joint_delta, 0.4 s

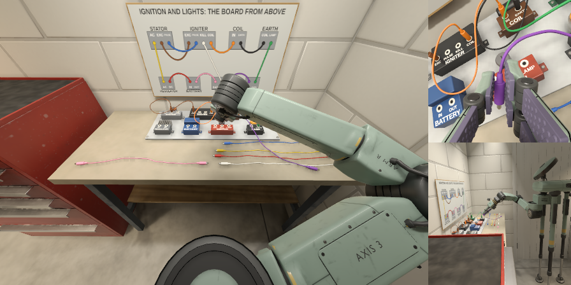R joints 75 104 -65 130 -105 76 93, 729 -37 135, 74 -1 -67, -34 -86 -37, 10. Torso joints 486. Base. Head 0 43. Camera 239 0 441, 73 0 -68, 0 -100 0

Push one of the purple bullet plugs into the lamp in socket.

R590444473516381393320490 B500500500
